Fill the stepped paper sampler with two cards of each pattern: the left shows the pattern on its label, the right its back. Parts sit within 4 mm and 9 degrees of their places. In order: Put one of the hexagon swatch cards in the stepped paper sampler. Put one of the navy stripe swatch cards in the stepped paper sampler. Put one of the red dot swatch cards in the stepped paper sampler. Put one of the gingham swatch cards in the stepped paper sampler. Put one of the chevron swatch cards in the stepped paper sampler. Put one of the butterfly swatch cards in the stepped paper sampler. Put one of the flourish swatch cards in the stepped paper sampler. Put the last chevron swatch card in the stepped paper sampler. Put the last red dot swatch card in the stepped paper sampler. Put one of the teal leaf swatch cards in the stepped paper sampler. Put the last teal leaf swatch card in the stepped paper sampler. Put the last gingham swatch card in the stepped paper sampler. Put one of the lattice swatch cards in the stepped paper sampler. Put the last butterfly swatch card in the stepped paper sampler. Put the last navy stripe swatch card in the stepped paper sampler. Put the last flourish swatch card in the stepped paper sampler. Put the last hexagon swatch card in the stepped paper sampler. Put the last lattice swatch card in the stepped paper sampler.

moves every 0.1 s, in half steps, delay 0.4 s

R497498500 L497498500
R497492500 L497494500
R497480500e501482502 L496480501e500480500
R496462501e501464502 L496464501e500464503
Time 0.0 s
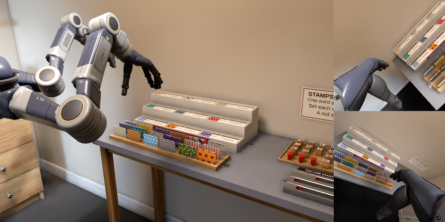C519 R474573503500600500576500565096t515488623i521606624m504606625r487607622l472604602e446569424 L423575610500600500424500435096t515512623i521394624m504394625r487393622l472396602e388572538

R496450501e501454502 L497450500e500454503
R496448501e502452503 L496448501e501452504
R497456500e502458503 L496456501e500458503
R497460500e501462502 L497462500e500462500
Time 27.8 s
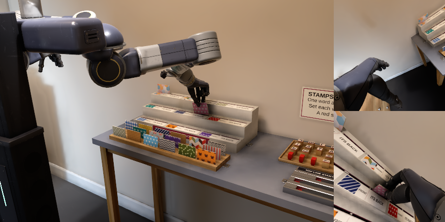C519 R531617587519598503560486579000t515540625i524554625m506555625r490541561l479540555e526542493 L366572606500600500452500412096t515512623i521394624m504394625r487393622l472396602e421526565

R507508492508500511500
hold
hold
hold
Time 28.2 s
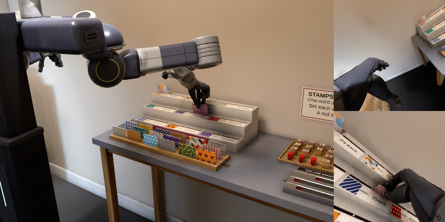C519 R531619588514599508560485578000t515540625i524554625m506555625r490541561l479540555e527545490 L366572606500600500452500412096t515512623i521394624m504394625r487393622l472396602e421526565

Rt500502500i500499500m500499500
R496498498t501500500i500501500m500500501
R496498495t500499500i500502500m500502500
R496494495t500497500i500503500m500503500
R496478498500492500500t500496500i500504500m500504499
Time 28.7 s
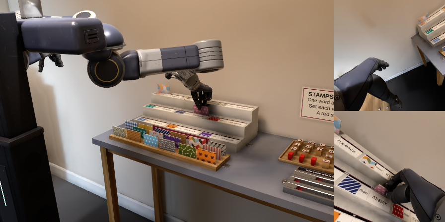C519 R532620587509599512561486578000t515540625i524554625m506555625r490541561l479540555e528547487 L366572606500600500452500412096t515512623i521394624m504394625r487393622l472396602e421526565

R496464498498482501500t500494500i500505500m500505500r500500501l500500501e500466490
R492468496494466505500i500503500m500503500r500500502l500499502e497452490
R486482495489452505500r500499503l500499503
R481490494486446505500r500499503
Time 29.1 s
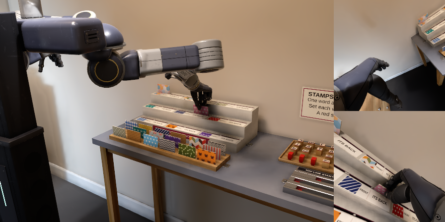C519 R532620587509599512561486578003t515539625i524557626m506557626r490541561l479540555e528547487 L366572606500600500452500412096t515512623i521394624m504394625r487393622l472396602e421526565

R476490495485446503500l500500502
R467494492485444503500r500500502l500500502
R456498487484442502500
R449498485486440501500
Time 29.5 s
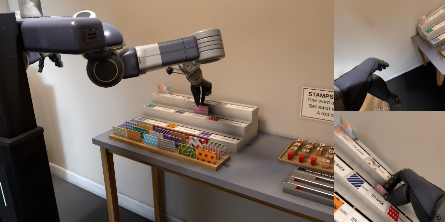C519 R530614586503600508541491591013t515533625i524561626m506561626r491540563l479539557e528538484 L366572606500600500452500412096t515512623i521394624m504394625r487393622l472396602e421526565

R441500484487438499500e500530517
R437504482490438497500e498522521
R433506479492438496500e498522521
R431508476493438498500e497520520
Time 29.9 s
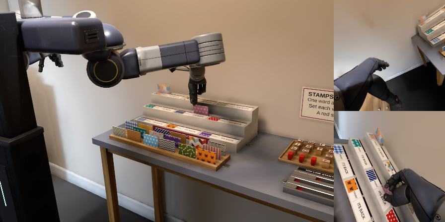C519 R523613584500600497501503600013t515533625i524561626m506561626r491540566l478539559e528542483 L366572606500600500452500412096t515512623i521394624m504394625r487393622l472396602e421526565

R428508476496438498500e496516525
R428510476498440497500
R428512476498440497500
R431512476499440498500
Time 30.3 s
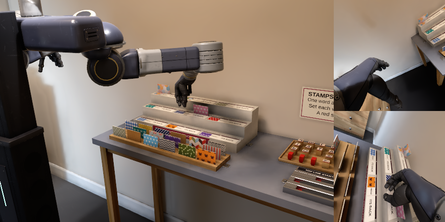C519 R510614580505599490456511589013t515533625i524561626m506561626r491540566l478539560e528548486 L366572606500600500452500412096t515512623i521394624m504394625r487393622l472396602e421525565

R435512478501438502500e490518534
R440512479500438503500e488514538
R446512480501440504500e487518539
R453512483502440506500e485520538
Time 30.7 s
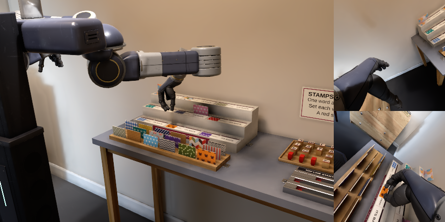C519 R495616575511599492421514560013t515533625i524561626m506561626r491540566l478539560e527552491 L366571606500600500452500412096t515512623i521394624m504394625r487393622l472396602e421526564

R457510485500440507500e482520543
R457510485498440507500e480516544
R459512485499440508500e477514549
R459514485497440510500e474514549
